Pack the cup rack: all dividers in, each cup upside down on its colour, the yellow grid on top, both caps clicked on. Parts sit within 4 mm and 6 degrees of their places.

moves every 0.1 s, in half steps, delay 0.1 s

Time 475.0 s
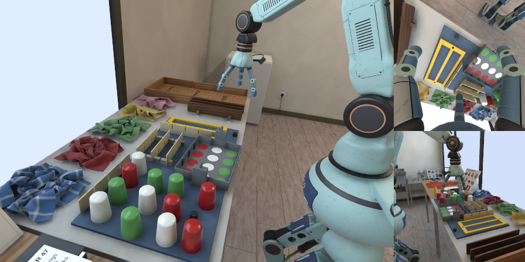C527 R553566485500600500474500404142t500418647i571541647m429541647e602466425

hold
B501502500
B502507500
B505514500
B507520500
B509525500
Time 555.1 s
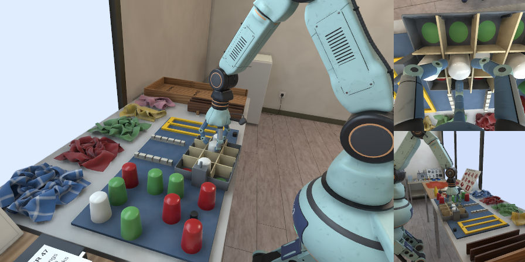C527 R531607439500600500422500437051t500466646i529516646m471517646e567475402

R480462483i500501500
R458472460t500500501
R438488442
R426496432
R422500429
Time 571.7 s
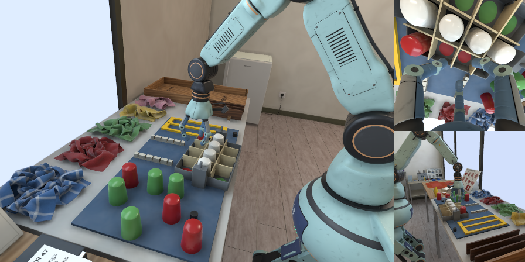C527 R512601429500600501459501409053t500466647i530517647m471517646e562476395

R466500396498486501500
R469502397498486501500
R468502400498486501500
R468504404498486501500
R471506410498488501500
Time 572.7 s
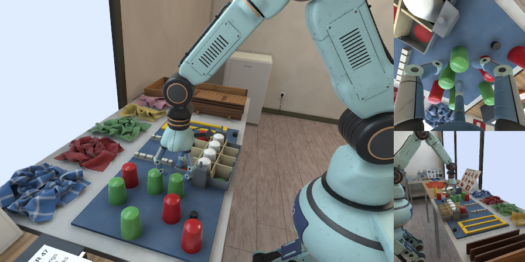C527 R499603388501600500478500402053t500466647i530517647m471517646e556476380

hold
hold
R500510500
R500520500
R500528500
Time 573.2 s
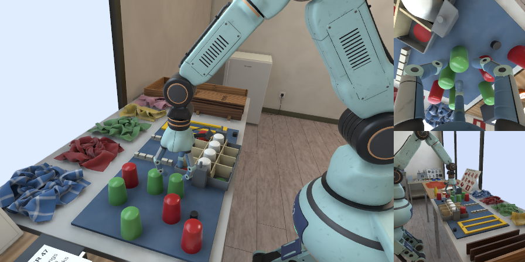C527 R499605388500600500478500403053t500466647i530517647m471517646e555477380

R500530500t500505500i495497500m503498501
R500522500
R501512502t500505500i495497500m504498500
Rt500505500i495497500m505497500
R500500500t500503499i496498498m504497498
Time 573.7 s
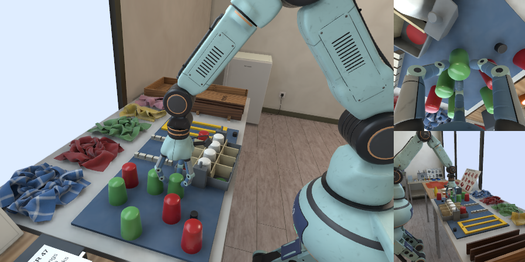C527 R499610388500600500478500403043t500471647i525515647m474515647e552480380

Rt500506498i492495497m508495497
Rt500509497i488493495m512493495
R500494500t500509497
R500486500
R500472500
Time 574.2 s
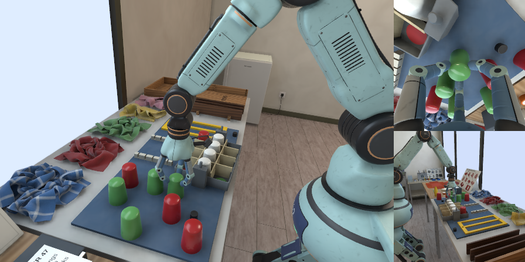C527 R499609388500600500478500403038t500473646i523513646m476514646e553479380

R501456502
R506432508
R515416517
R526412530500498500500
R537420542500496500500
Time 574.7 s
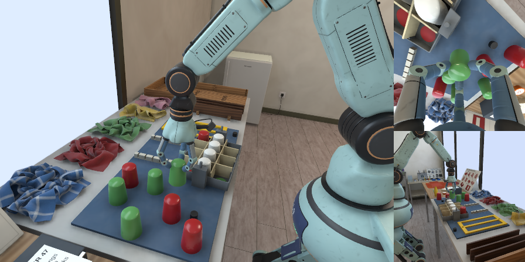C527 R501593390500600500478500402038t500473646i523513646m476514646e566470380

R548436557500496500500
R555452566499494498500
R561470573501494497500
R564486575502494499500
R565494577502494499500
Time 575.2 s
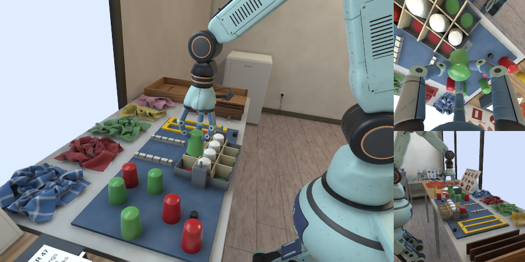C527 R516579407500600499483499402038t500473646i523513646m476514646e580463381

R566498579501494497500
R565500577501494497500
R565502577502494499500
R566504579502494499500
R565510577502494499500
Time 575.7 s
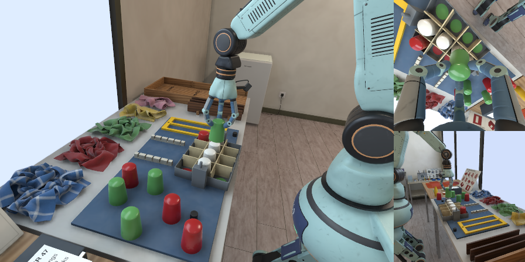C527 R534578429500600499489499401038t500473646i523513646m476514646e585462385

R564522575502494499500
R561534573502494499500
R550550560502494499500
R535562543
R519554524
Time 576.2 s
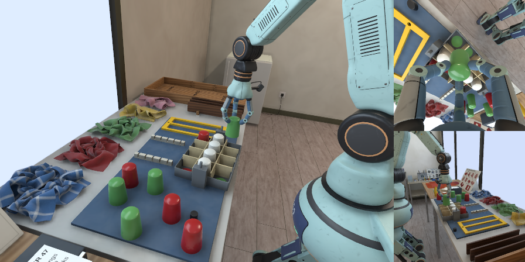C527 R549588447500600499494499400038t500473646i523513646m476514646e583466396

R509538509
R503520501
hold
hold
R500508500
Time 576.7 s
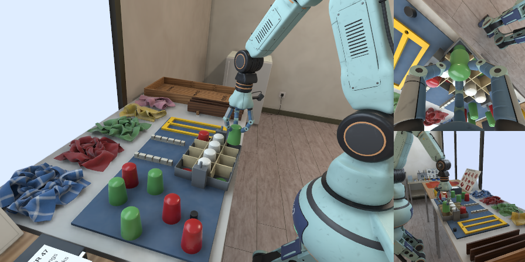C527 R551595449500600500494500400038t500473646i523513646m476514646e581468400

R501520502500498500500
R501536502i490493496m511495496
R501548502
R500550500
R500542500
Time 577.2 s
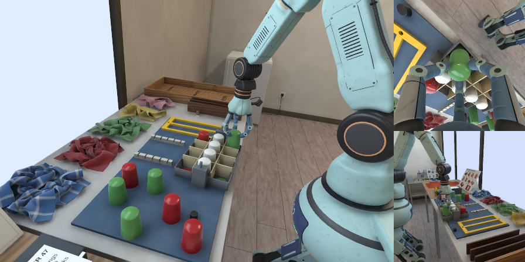C527 R551604449500600500495500400038t500473646i523513646m476514646e576472406

R500530500
R499518498t500507497i492495497m508496497
Rt500502499i497498499m503498499
R500500500t500499500i501500500m499500500
Rt500497500i503502500m497502500
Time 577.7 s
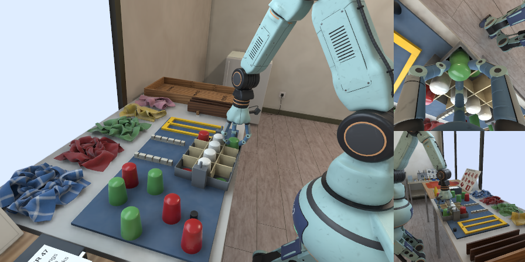C527 R551609449500600500495500400040t500472646i524513647m476514646e574474408

Rt500495500i504502500m496503500
Rt500494500i505503500m495503500
Rt500496500m497502500
R500498500i502502500
R500488500
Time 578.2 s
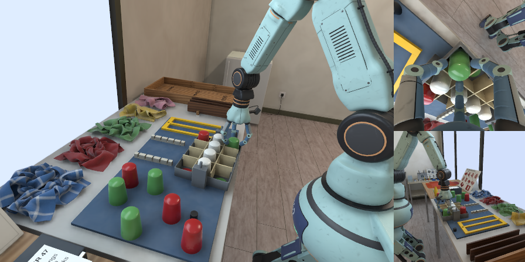C527 R551609449500600500495500400052t500466646i530516647m471517646e575474408

R499476498
R488468493500504500500
R472464485499508498500
R450466471500512500500
R428474458500518500500
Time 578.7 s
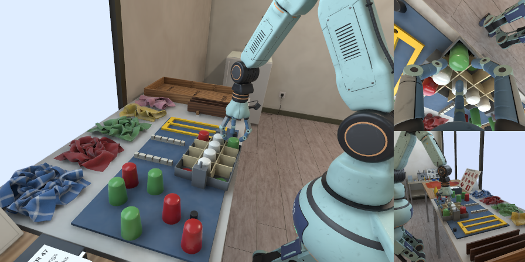C527 R547602447500600500491500400053t500466646i530517647m471517646e576470402

R415484450498520501500
R411490450498522501500
R413496450500522500500
R413500450500522500500
R413500450498522501500
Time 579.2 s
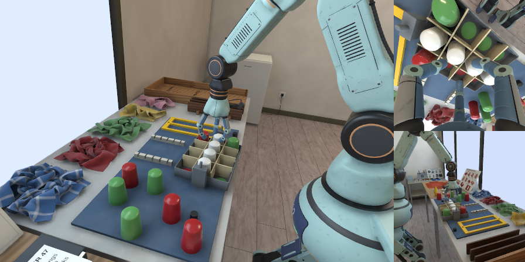C527 R524598434501600500471501404053t500466646i530517647m471518646e568473396

R413500450499522503500
R414502449499522503500
R414500449498522501500
R413500450498522501500
R413500450499522503500
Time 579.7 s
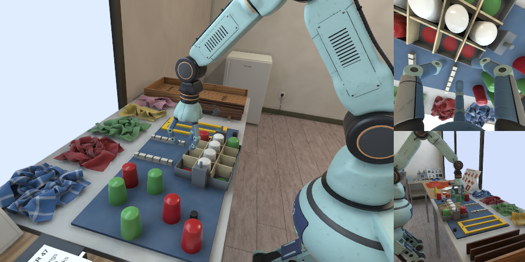C527 R500598419501600500452500413053t500466646i530517647m471518646e556479392

R413500450501522502500
R413502451500522500500
R413504450498522501500
R413506450499522503500
R418510451501520502500
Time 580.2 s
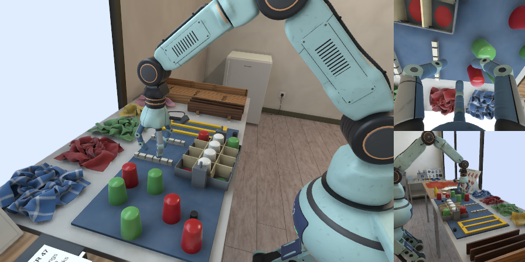C527 R475599406501600500434501425053t500466646i530517647m471518646e543490387

R425516457501518502500
R447520470498512501500
R472520485498508501500
R491512495
hold
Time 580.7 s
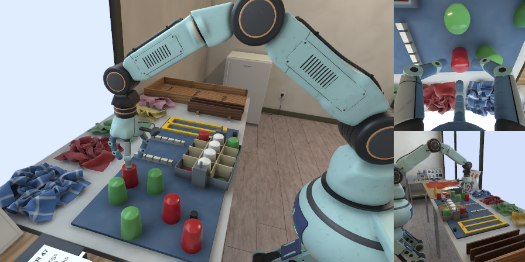C527 R461603397501600500425501434053t500466646i530517647m471518646e535499384

hold
hold
R500500500
R500502500
R498510501
R498520501
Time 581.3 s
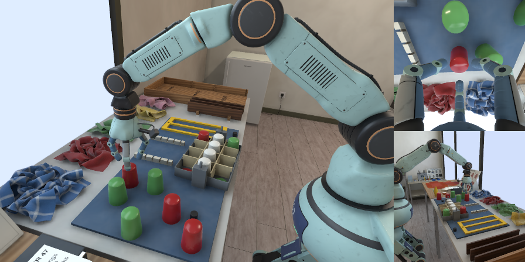C527 R461604397501600500425500434053t500466646i530517647m471518646e535500384

R498526501
R500528500t500504500i496497500m504497500
R500522500
R500512500t500504500i496497500
Rt500504500i495498500m504498500
